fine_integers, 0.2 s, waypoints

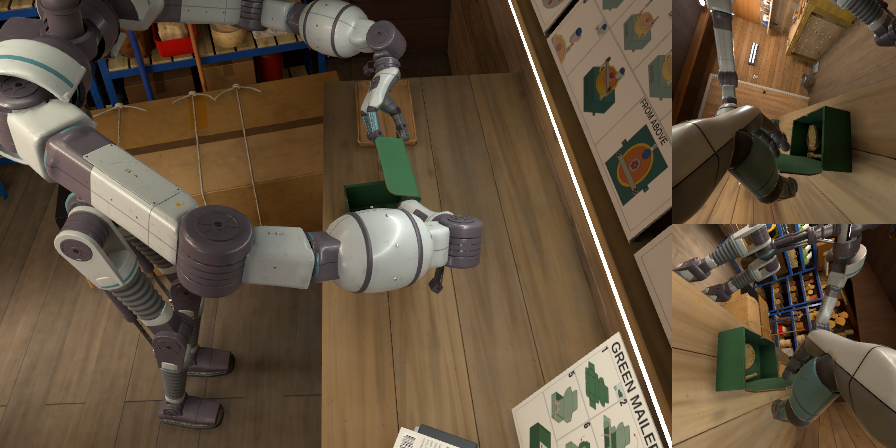R 754 -150 186, 25 63 -73, -84 52 16, 23, tips 22 28 153, 22 89 155, 9 54 93. L 685 140 183, 48 -49 -73, 56 81 -18, 47, tips 21 -25 154, 34 -92 155, 9 -92 155. Base. Camera 694 -1173 1278, -9 68 -73, 100 7 -5
75406,-15014,18639,-11504,22199,6442,2299,2156,2793,15277,2235,8855,15526,858,5410,9302,68520,14042,18333,6476,23577,-4871,4681,2137,-2474,15361,3359,-9195,15512,890,-9193,15466,0,0,0

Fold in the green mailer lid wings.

75425,-15054,18589,-11503,22197,6455,1688,2156,3193,15377,2335,8255,15526,855,5416,9230,68528,14062,18335,6476,23575,-4871,3578,2137,-3074,15361,3359,-8495,15512,890,-8694,15466,25,-3,0
